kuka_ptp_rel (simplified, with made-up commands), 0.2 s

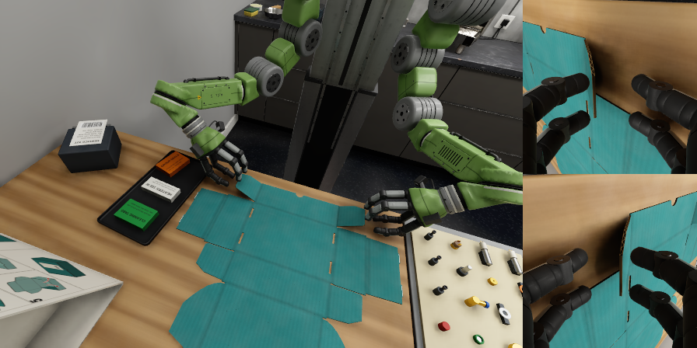R joints 31 -18 60 59 107 -150 -42, 450 -224 921, 11 70 -70, 0 71 71, 35, tips 19 -25 147, 18 25 147, -18 25 147, -18 -25 147. L joints 22 -21 57 68 102 -142 -41, 450 159 920, 9 -70 -70, 0 71 -71, 34, tips 19 25 146, 18 -25 146, -18 -25 146, -18 26 146. Torso joints 748. Base. Camera 879 -53 1427, -67 -15 -73, -30 95 9

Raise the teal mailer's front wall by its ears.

R: PTP_REL {A1 -0.07, A2 0.31, A3 -0.22, A4 -0.18, A5 -0.14, A6 0.13, A7 -0.08}
R: GRIP(34.3)
R: SET_index({index_x 0.0, index_y -1.6, index_z 0.0})
R: SET_middle({middle_x 0.0, middle_y -1.6, middle_z 0.0})
R: SET_ring({ring_x 0.0, ring_y 1.6, ring_z 0.0})
L: PTP_REL {A1 -0.17, A2 0.30, A3 -0.34, A4 -0.12, A5 -0.33, A6 0.35, A7 -0.22}
L: SET_index({index_x 0.0, index_y 1.0, index_z -0.1})
L: SET_middle({middle_x 0.0, middle_y 1.1, middle_z 0.0})
L: SET_ring({ring_x 0.0, ring_y -1.5, ring_z 0.0})
